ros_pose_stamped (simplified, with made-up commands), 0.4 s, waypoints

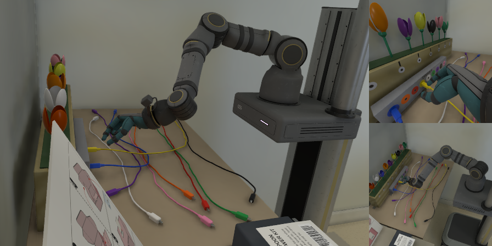R 639 99 71, 73 23 -64, 30 -95 0, 9, tips 13 24 104, 13 56 105, 6 37 58. Base. Camera 740 907 413, -34 -88 -33, -94 33 10
pose: {position: {x: 0.6393, y: 0.0990, z: 0.0708}, orientation: {x: -0.896, y: -0.137, z: -0.417, w: 0.063}}
gripper: {position: 0.0093}
thumb: {thumb_x: 0.0126, thumb_y: 0.0243, thumb_z: 0.1042}
index: {index_x: 0.0129, index_y: 0.0558, index_z: 0.1050}
middle: {middle_x: 0.0056, middle_y: 0.0366, middle_z: 0.0584}
base: {forward: 0.0000, left: 0.0000, turn_left: 0.000}

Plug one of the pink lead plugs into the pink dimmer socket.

pose: {position: {x: 0.5897, y: 0.1817, z: 0.0743}, orientation: {x: -0.828, y: -0.369, z: -0.386, w: 0.170}}
gripper: {position: 0.0095}
thumb: {thumb_x: 0.0128, thumb_y: 0.0242, thumb_z: 0.1042}
index: {index_x: 0.0129, index_y: 0.0549, index_z: 0.1051}
middle: {middle_x: 0.0056, middle_y: 0.0368, middle_z: 0.0619}
base: {forward: -0.0001, left: 0.0000, turn_left: 0.000}
